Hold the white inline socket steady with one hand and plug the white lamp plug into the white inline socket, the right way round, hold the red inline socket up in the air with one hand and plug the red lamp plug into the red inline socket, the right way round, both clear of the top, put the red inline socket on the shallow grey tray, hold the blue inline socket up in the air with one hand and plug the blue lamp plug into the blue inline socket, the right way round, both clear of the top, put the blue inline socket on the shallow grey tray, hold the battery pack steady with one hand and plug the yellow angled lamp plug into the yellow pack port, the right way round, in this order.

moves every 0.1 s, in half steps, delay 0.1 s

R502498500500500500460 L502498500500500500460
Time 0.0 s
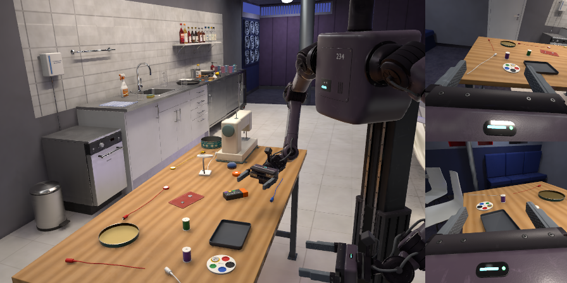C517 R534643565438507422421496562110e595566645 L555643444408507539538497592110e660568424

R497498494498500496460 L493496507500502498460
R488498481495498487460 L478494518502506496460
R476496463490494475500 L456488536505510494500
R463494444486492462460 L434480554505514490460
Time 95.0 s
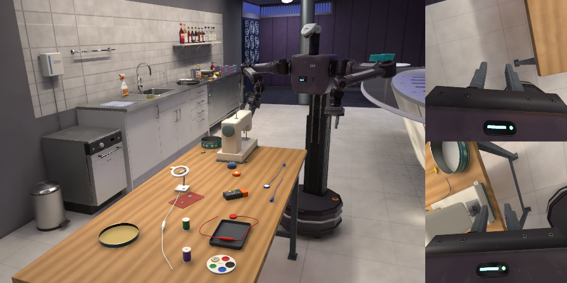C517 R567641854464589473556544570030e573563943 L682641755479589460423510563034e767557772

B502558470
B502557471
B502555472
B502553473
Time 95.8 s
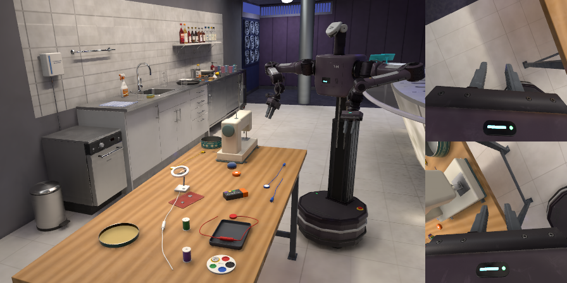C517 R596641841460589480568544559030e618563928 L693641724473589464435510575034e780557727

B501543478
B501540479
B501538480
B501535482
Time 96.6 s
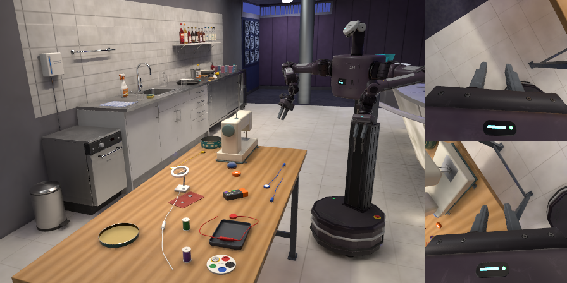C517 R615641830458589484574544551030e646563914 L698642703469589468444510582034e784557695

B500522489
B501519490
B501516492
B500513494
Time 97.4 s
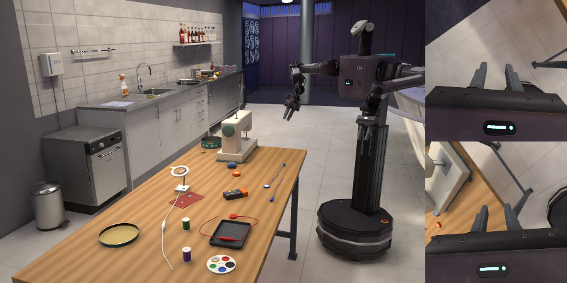C517 R622641825457589486576544548030e656563908 L699641695467589469447510584034e785557684

B502503497
B504507494
B507513491
B510518488
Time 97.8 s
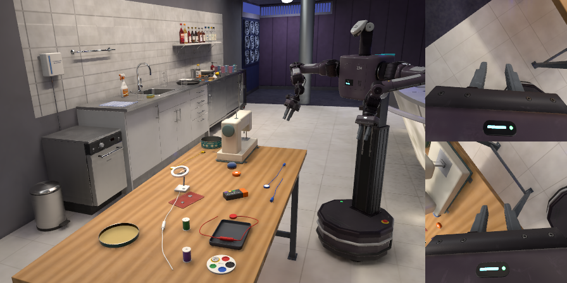C517 R622642825457589487577544546030e658563906 L697641693467589469449510585034e783557679

B512522485
B514526481
B517531478
B520535475
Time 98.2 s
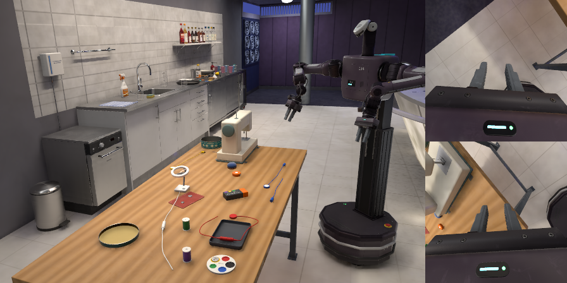C517 R623641819456589489579544542030e664563898 L690641683465589471454510588034e775557665

B522538472
B524541470
B525545468
B527549465
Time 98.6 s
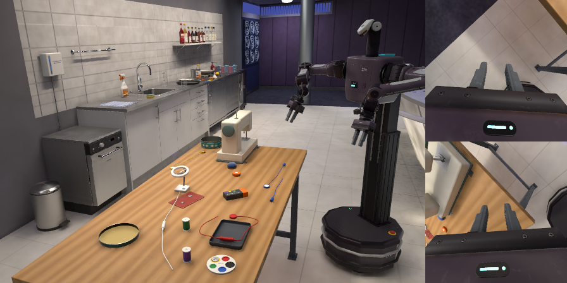C517 R624642809456589493583544535030e672563884 L678641667463589475462510592034e761556642

B529551462
B531553461
B533556460
B534558458
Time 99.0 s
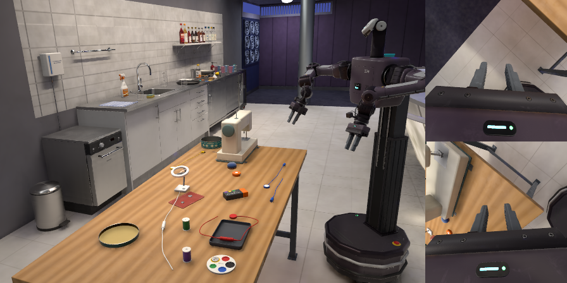C517 R624641797455589499587544524030e681563866 L661641650460589479474510596034e740556614

B535559456
B535560455
B536562455
B536562455
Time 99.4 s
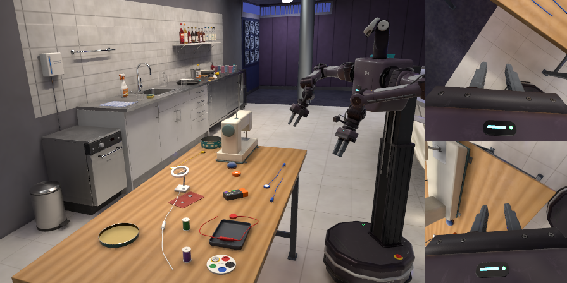C517 R622641783455589505589544512030e688563844 L638641632457589485487510599034e711557586

B536562455
B536562455
B537562455
B536561455
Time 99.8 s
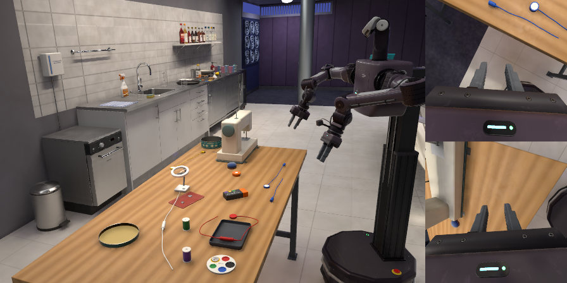C517 R618641769457589511590544499030e692563820 L613641617456589492501510599034e679557562

B535559456
B534558458
B532556460
B531554461
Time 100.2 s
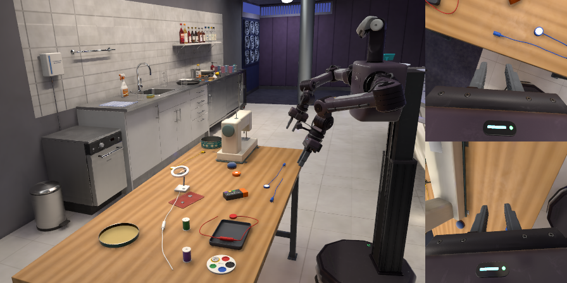C517 R613641757459589517589544487030e693563797 L587641607455589498514510598034e645557543

B530551462
B528549464
B526546467
B524542470
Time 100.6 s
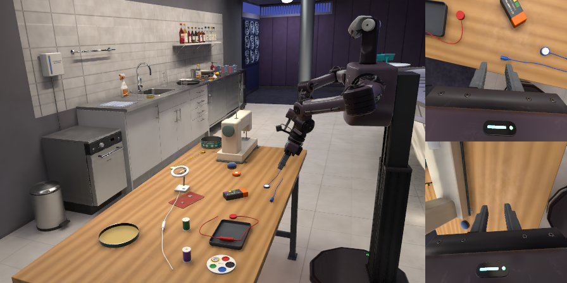C517 R607641747461589522587544477030e691563778 L565642601455589503525510596034e615557531

B522538472
B519535474
B517531477
B515526481
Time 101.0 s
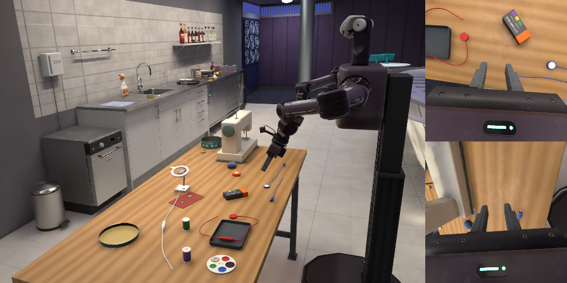C517 R602641740463589525585544470030e689563765 L548641599455589506533510594034e593557525

B512522484
B510518487
B507514491
B504509494
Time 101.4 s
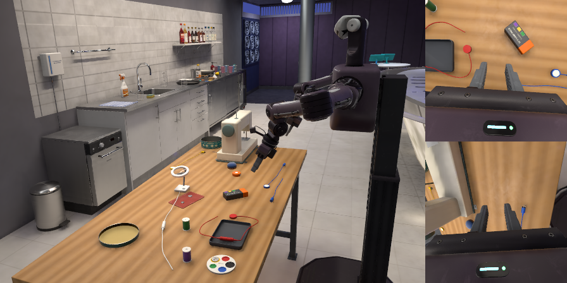C517 R600641737464589526584544467030e687563758 L540642598456589508537510592034e582557522

B502504497
hold
hold
hold
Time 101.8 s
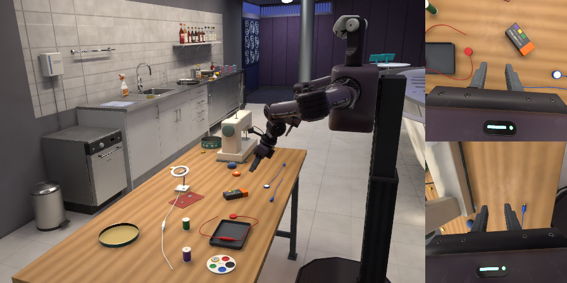C517 R600641737464589526583544467030e687563757 L539641598456589508537510592034e580557522

hold
hold
hold
hold
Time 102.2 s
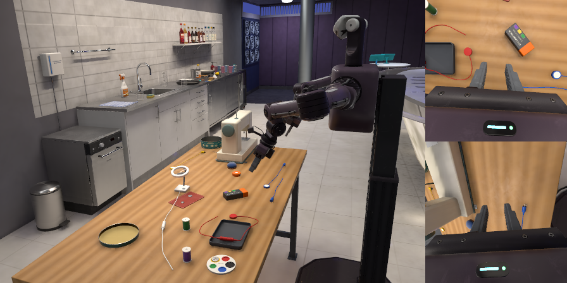C517 R599641737464589526583544467030e687563757 L539641598456589508537510592034e580557522

hold
R500502496498490500504 L506502503498506498500
R499506492496476498500 L508506505499512494500
R499510486492460497500 L513510507497518490500
R498514480488446495500 L517514508493524487500
